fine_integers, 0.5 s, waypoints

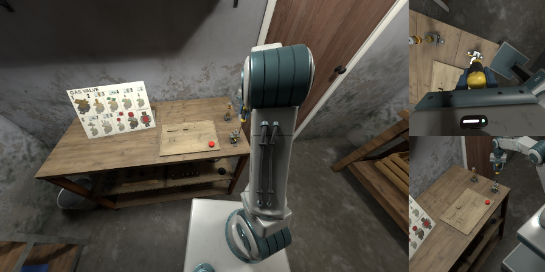R 552 -12 226, 0 -1 -100, -81 -59 1, 32. Camera 1 156 691, 64 4 -77, 7 -100 0
55241,-1202,22557,27982,-14153,0,3249

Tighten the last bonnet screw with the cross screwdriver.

55170,-1626,22608,31009,4681,-69,2331
